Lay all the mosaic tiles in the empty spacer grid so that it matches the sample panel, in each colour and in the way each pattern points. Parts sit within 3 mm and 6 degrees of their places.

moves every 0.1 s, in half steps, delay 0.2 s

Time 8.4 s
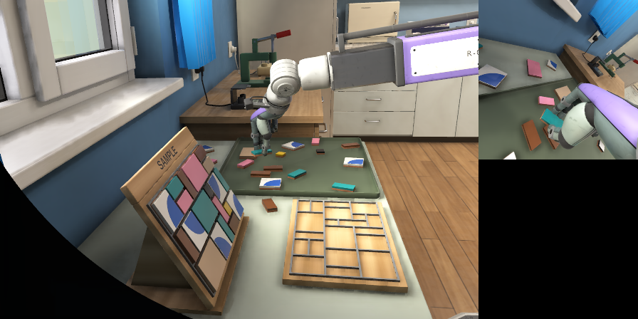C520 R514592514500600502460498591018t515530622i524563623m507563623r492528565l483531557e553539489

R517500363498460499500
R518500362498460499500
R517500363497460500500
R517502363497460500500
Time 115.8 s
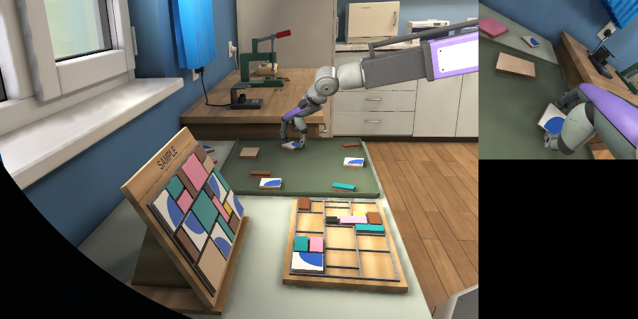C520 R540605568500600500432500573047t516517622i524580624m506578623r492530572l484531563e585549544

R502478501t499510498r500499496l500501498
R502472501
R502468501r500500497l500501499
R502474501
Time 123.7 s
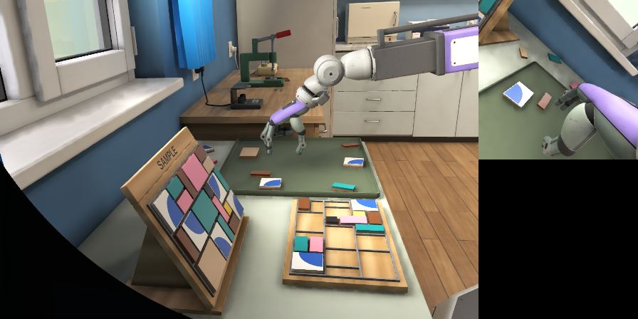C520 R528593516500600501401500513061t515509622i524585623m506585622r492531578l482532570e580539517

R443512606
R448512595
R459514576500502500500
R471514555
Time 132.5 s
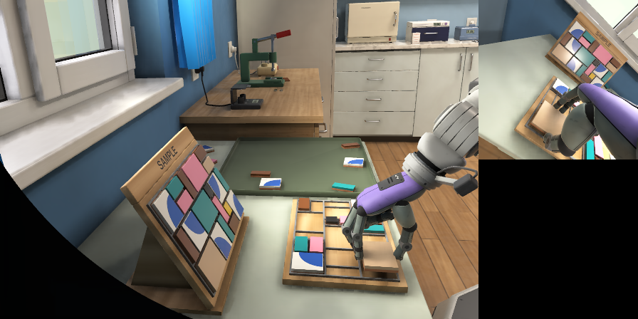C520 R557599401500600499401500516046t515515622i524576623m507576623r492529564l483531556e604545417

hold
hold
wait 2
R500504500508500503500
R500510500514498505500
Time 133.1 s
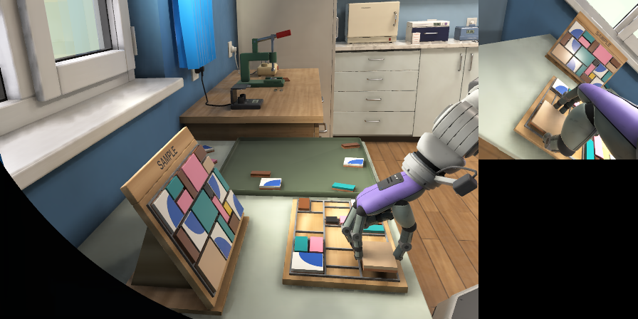C520 R557599401500600499401500516046t516515622i524576623m506576623r492529564l483531556e604545417

R500510500
R502506501
R503502500
R504500498
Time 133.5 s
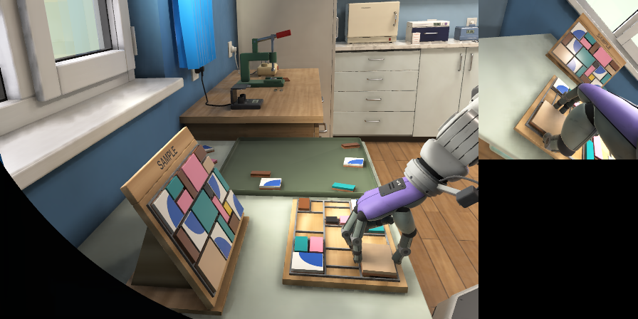C520 R556601401498600505401497516046t516515622i524576623m506576623r492529564l483531556e604547415

R501500498498500496500
R499500502493500493500
hold
R499500504t500510499i500495500m500496499r500500499
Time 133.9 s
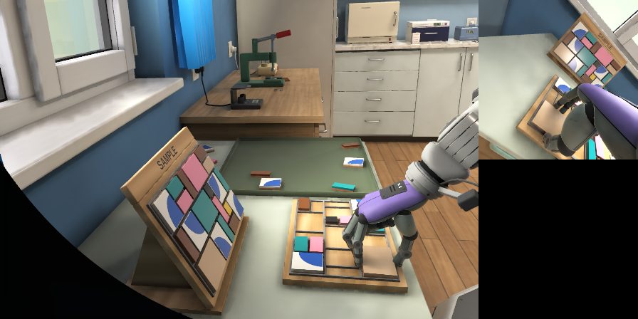C520 R557602401498600505401498516046t516515622i524576623m506576623r492529564l483531556e604548415

Rt500503500i500498500m500498500
Rt500499500i500501500m500501500r499500500l500500499
Rr499500500l500500499
Ri500502500m500501500r500500499l500500501
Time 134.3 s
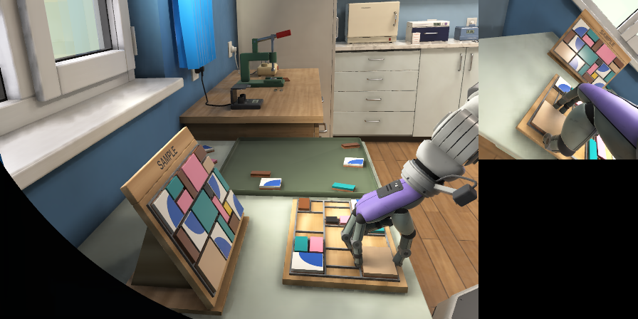C520 R557602401501600502401500515047t515514622i524576623m506576623r493529564l483531556e603547416

Rt500499500i500502500m500501500r501500500l500500501
Rt500497500i500504500m500503500
Rt500496500i500506500m500504500
Ri500506500
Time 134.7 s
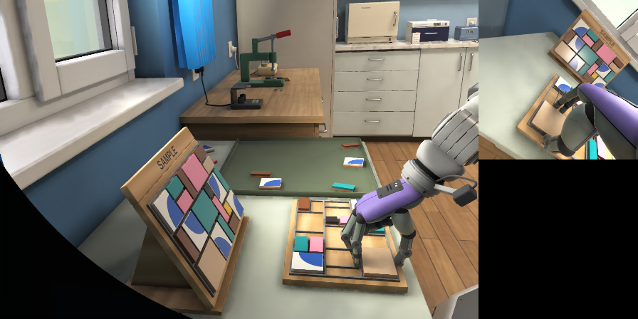C520 R557602401501600502401500515050t516512622i524577623m506578623r492529564l483531556e603547416

Rt500500499i500506500
Rt500501500
hold
Rt500501500
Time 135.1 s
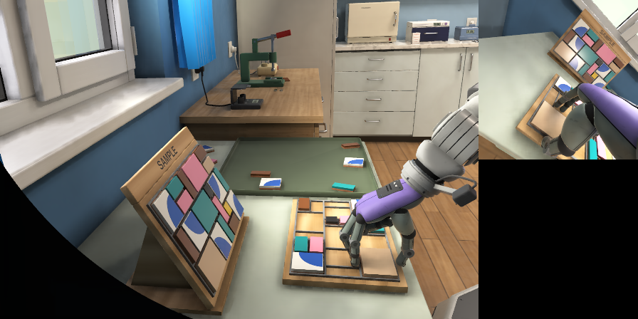C520 R557602401501600502401500515057t516509622i524582623m506581623r493529564l483531556e603547416

Ri500501500
Ri499500500
R502496501
R502486501i500499500
R501472506m500501500r499500502l500500502
R502462526500490500500t500501500m500502500r499501507l500500505
R505460552500478500500t499502500m500498500r499502513l499501514
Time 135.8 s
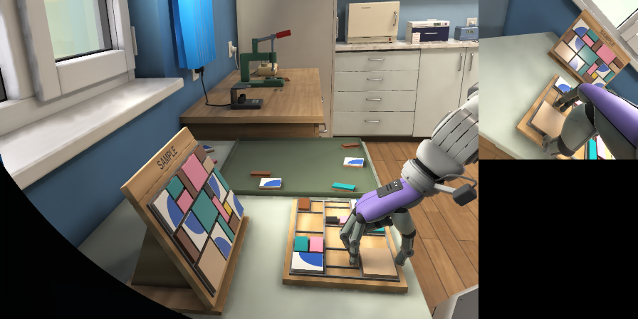C520 R557601401501600502401500515057t516511622i523583623m506581623r493529564l483531556e603546416

R508468583498466499500t499505500i500496500m500493500r499502511
R508476603498456499500t499508500i500493500m500490500
R509484613500452500500t500510500i500490500m500494500
R509490613499452502500t500508500i500496500m500496500
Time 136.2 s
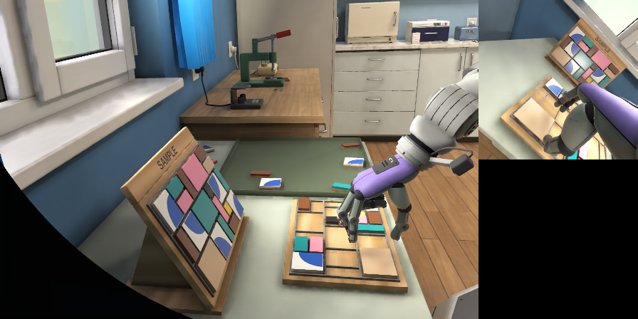C520 R557594410501600502400501502053t515513622i524582623m506580623r492531576l482532568e604540428

R508496608497454500500i500496500
R507498605498456499500t500497499i499497499m500496499r500500499l501500500
R509498599500458500500t500498500i500498500m500499500r500500499l501500501
R507500598500458500500t500501500i500499500r500500499
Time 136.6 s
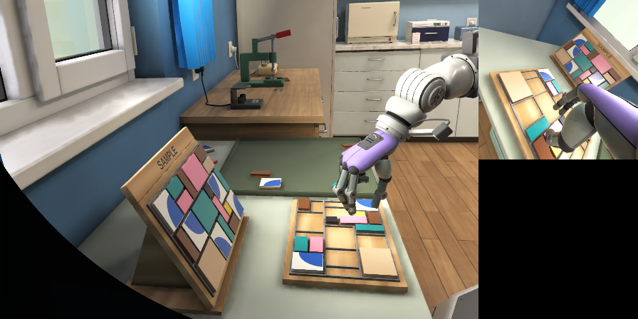C520 R558592433500600501405500468036t515522622i524574623m506572623r491531578l481532570e606538457

R509502596500458500500t501505500i500499500m500499500l501500500
R507504598500458500500t500501500i500499500m500501500r500499500l500501500
R509506596500460500500t500501500m500500499r500499500
R508510593500460500500i500501500m500501500r499500500
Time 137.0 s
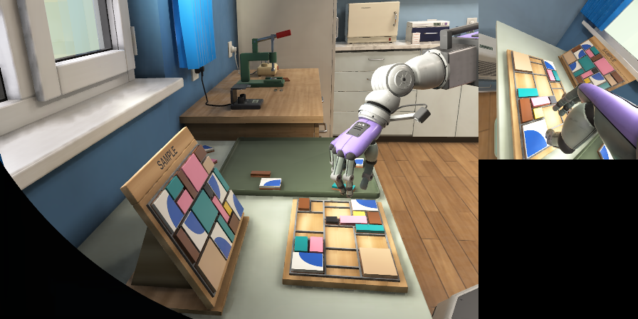C520 R559592451500600501417500444035t515522622i524572623m506571623r491531578l482532570e604539479

R506512592500460500500r500501500
R507514585500464497500
R504516571500470497500
R504516554501476498500
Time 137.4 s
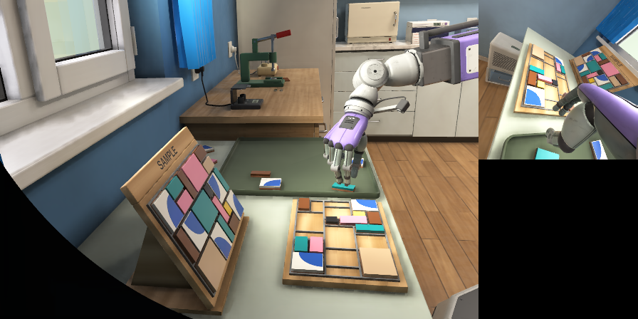C520 R561595472499600500439499421033t515523622i524572623m506572623r491531578l482533570e600540499

R503514534501486498500
R503512517501494498500
R503508507
hold
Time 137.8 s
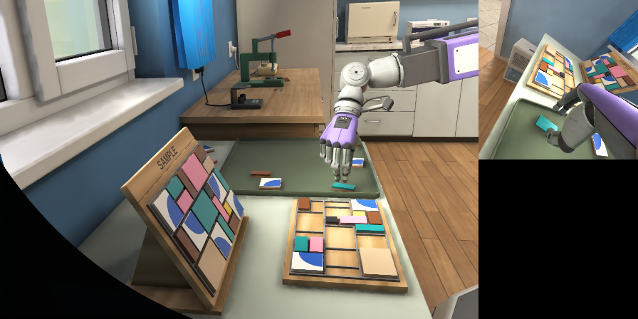C520 R561598484500600499454499411033t515523622i524572623m506572623r491532579l482533570e596543511

hold
hold
hold
R500514500
R500528500
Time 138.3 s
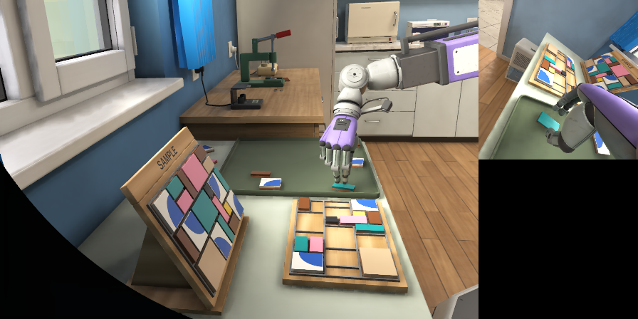C520 R562599485500600500454500411033t515523622i524572623m506572623r491532579l482533570e595544511

R502530501
R502520501
hold
hold
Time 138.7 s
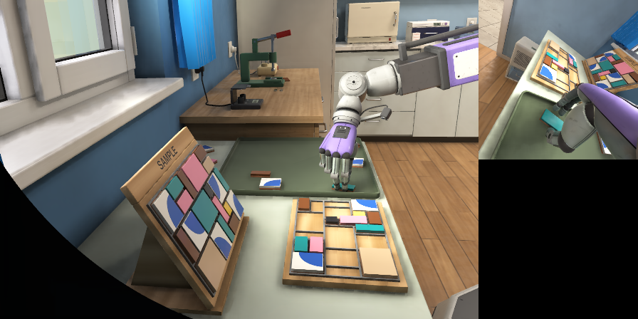C520 R562604485500600500454500411033t515523622i524572623m506572623r491532579l482533570e595548511

R500498503t500501500i500499500m500498500
Rt500505500i500496500m500495500
Rt500508500i500493500m500492500
Rt500510500i500490500m500495500
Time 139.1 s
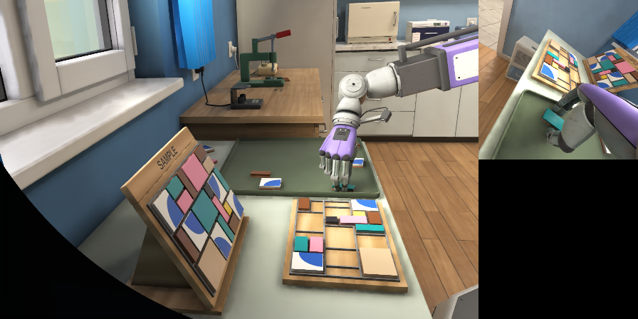C520 R561605485500600500454500411032t515524622i524571623m506571623r491532579l482533570e595549511

Rt500504500i500496500m500495500
Rt500500499i500499500m500499500
Rt500505498i499498499m500497499r500499498l501499500
Rt501510497i499496499m500495498r500499496l501499497
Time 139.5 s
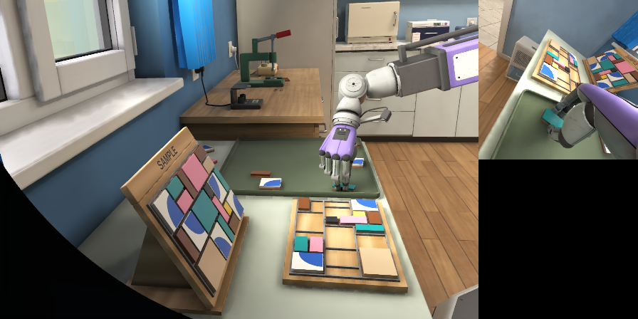C520 R561605485500600500454500411020t515530622i524565623m506565623r491532579l482533570e595549511

Rt501513496i499495498m500494497l502499496
R502498501r500499496
R502496501i499494499m500494498r500499496l502499496
Rr500499496l501499496
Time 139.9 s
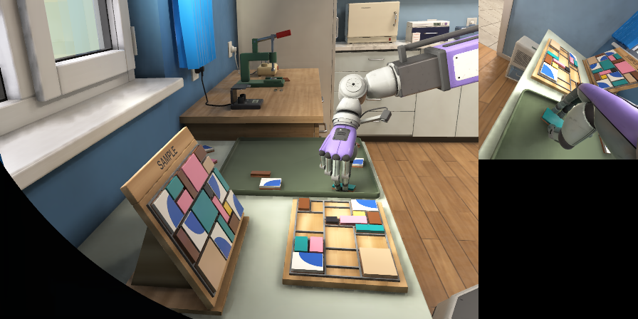C520 R561605485500600500454500411019t515531622i523565623m506564623r492531575l483532567e595549511

R502494501r500499496l501499496
R502492501r500499496l501499496
R502488501m499493498r500499496
R502482501r500499496l500500498
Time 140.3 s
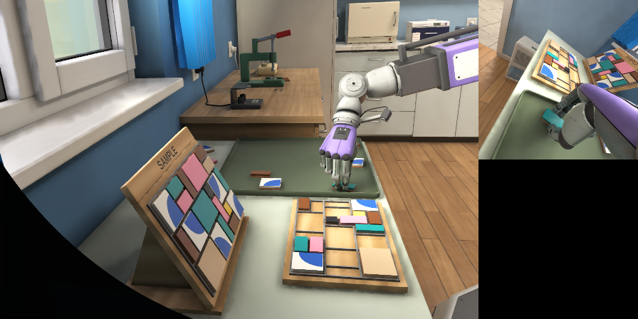C520 R561604485500600500454500411019t515531621i523565623m506564623r492530571l484530562e595549511

R502476501r500499496l500501498
R502472501
R500470500r500500496l500501499
R500480500
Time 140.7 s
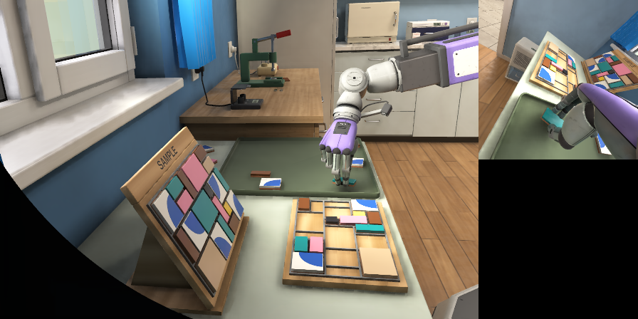C520 R562601485500600500454500411018t515531621i523565623m506564623r492528567l483530558e595546511

R502492501
hold
hold
R499486494500496500500
R494476484500492500500
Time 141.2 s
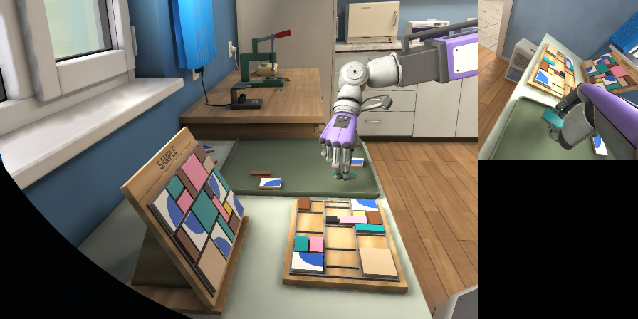C520 R561598485500600500454500411018t515531621i523565623m506564623r492528565l483531557e595543511

R484472460499484502500
R477478435499476502500
R469490415502466501500
R465504407502464501500
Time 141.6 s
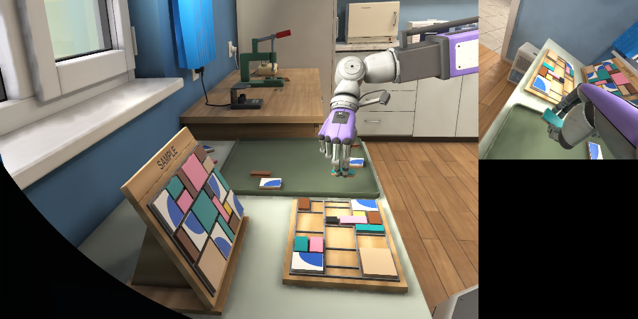C520 R559593479500600500462500408018t515531621i523565623m506564623r492528565l483531557e593540508

R470520421499470502500
R480528442497478500500
R491526472497486500500
R497518491
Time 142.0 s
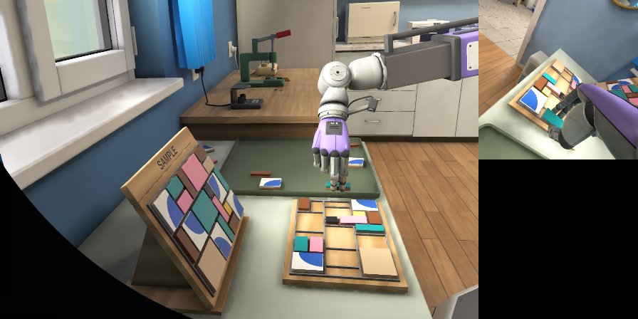C520 R553596462499600501484501401018t515531621i523565623m506564623r492528565l483531557e580541494

hold
R502500501t500511497m500493497r500500498l501500500
hold
hold
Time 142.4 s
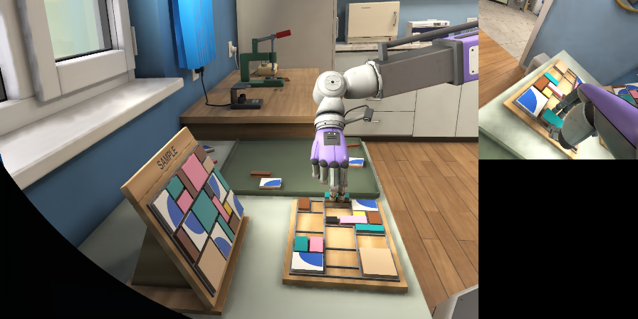C520 R552599459499600500488500401018t515531622i523565623m506564623r492528565l483531557e577545491

hold
R502504504490500508500
R502508504479500512500
R502510504484500509500
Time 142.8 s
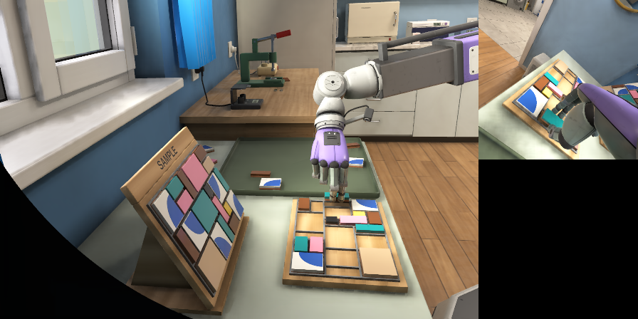C520 R552599459499600499488499401018t515530622i523564623m506563623r492528564l483531556e577545491

R503508502
R503504502
R505500503
R503500502509500494500
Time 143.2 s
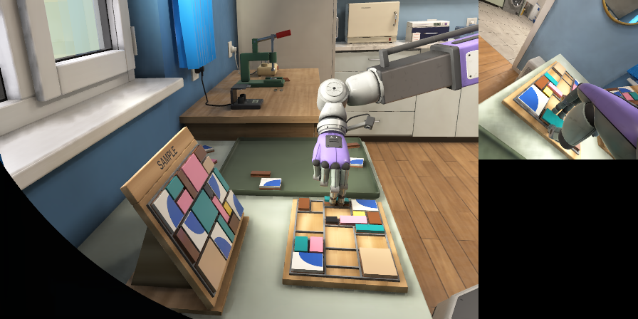C520 R552602459494599491488490401018t515530622i523564623m506563623r492528564l483531556e579549494

R498502499517500490500
R497500498514500490500
Rt500508497i500496499m500495498
Rt500503499i500499499m500498499r500500499
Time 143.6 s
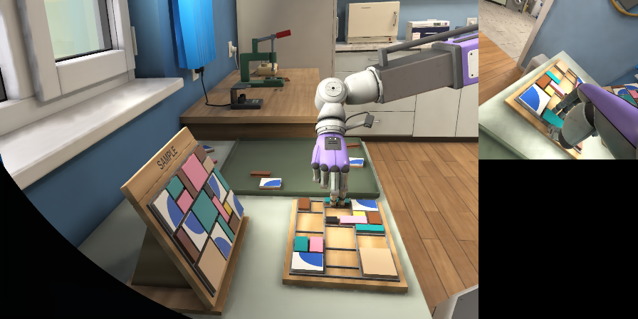C520 R552602459497600496488496401018t515530622i523564623m506564623r492528564l483531556e578548492

Rt500499500i500501500m500501500r500500499
Rr499500500
Ri500501500m500501500r499500500
Rt500499500i500501500m500501500r500500499
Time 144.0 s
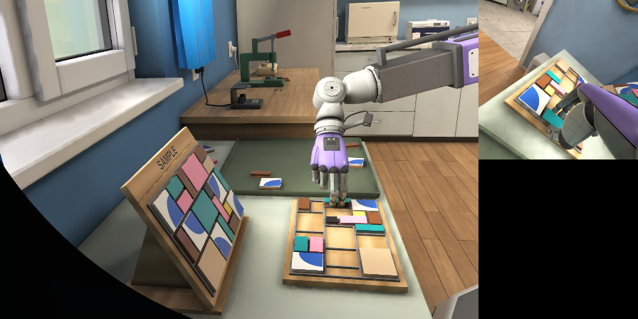C520 R552602459500600499488499401021t515529622i523566623m506565623r492528564l483531556e576547491

Rt500497500i500503500m500503500r500500499
hold
Rr500500503l500499504
Rm500501500r499502506l499500509
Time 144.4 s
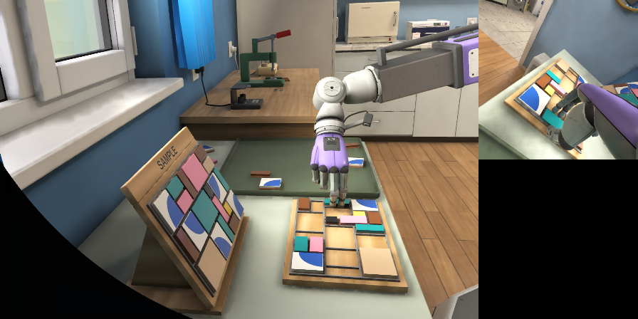C520 R552602459500600499488499401025t515527622i523568623m506567623r492528565l483531556e576547491

Rr499502508l499500507
Rl499502509
Rr500501503
Rr500501503l500502506
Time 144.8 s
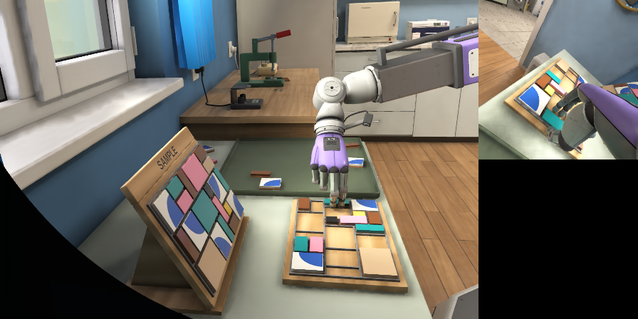C520 R552602459500600499488499401028t515526622i523569623m506569623r492530572l482531564e576547491

Rr500501503
R502496501l501501502
R502484501r500500501
R504472505
R509464528500498500500
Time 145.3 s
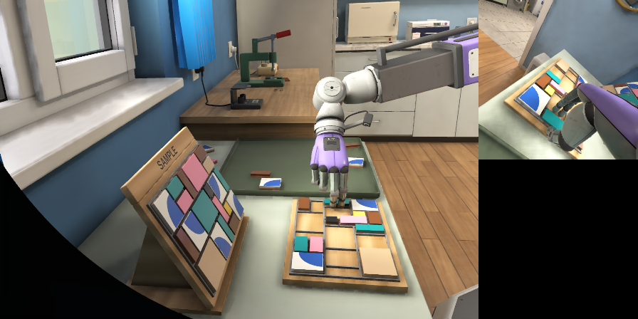C520 R552602459500600499488499401028t515526622i523569623m506569623r491531577l482532570e576547491

R517462556500494500500t500499500i500502500m500502500l500500501
R527468587500492500500t500498500i500503500m500503500
R535478607500492500500
R541486623500490500500
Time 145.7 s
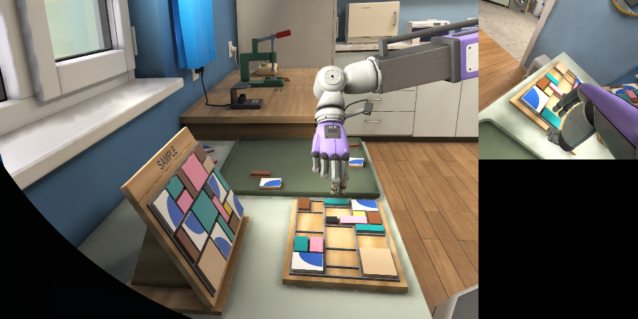C520 R553597462499600499489499401028t515526622i523569623m506569623r492531578l482533570e578542496

R542490629501490498500
R542494632501488498500
R543496635501488498500
R543500635501488498500
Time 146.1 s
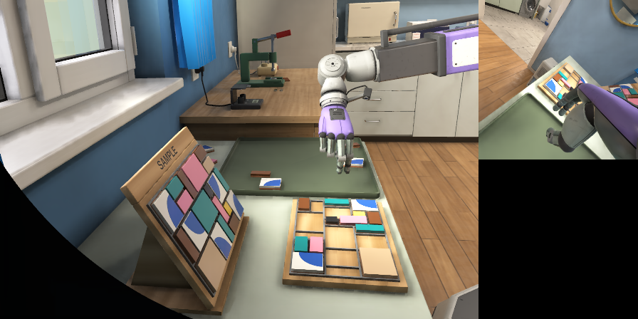C520 R561592488499600499496499400033t515524622i523572623m506572623r492531578l482532570e584539516

R542502632503490500500
R542504632503490500500
R543504635504488498500
R541508633502488497500
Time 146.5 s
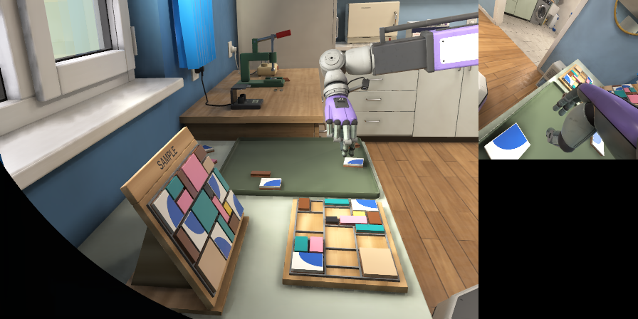C520 R569592516499600498504498400033t515524622i523572623m506572623r492531578l482532570e589539538

R541510631502488497500
R537514621503490500500
R535514607503492500500
R528516585503492500500
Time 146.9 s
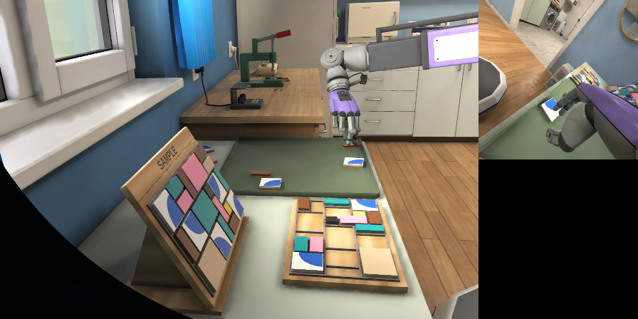C520 R577594543500600499512499401033t515524622i523572623m506572623r492531578l482532570e593540561

R520516565
R511516540501496498500
R506512519
R503508507
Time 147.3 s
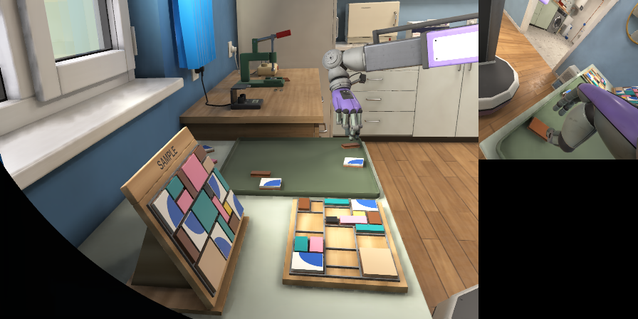C520 R583597562499600499517499401033t515524622i523572623m506572623r492531578l482532570e596543576

R502502501503500500500
hold
hold
R502498501
